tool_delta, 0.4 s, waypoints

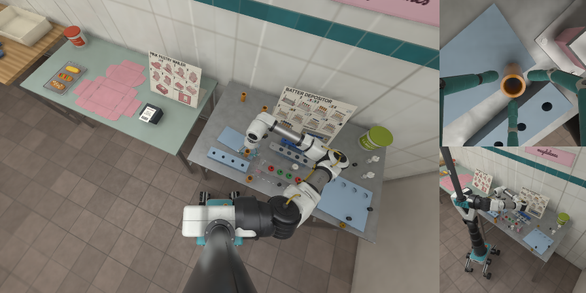R 168 1016 361, 0 100 0, -16 0 -99, 48, tips 0 -30 199, 27 16 199, -27 15 199. Base. Head 0 69. Camera 1095, 0 93 36, 100 0 0

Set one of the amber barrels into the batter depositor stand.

R500500502500500500491t500504500i494496500m506496500 B500501500
